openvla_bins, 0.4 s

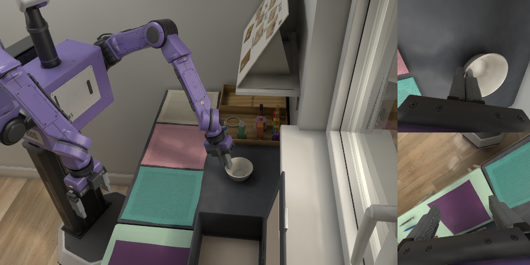R -298 190 1080, 7 75 66, 49 -60 63, 94. L 106 119 1411, 35 78 52, 85 -3 -53, 6. Base. Camera 1829, -7 -75 -66

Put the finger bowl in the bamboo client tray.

128 128 128 128 128 128 255 127 115 117 128 128 128 10 128 128 128
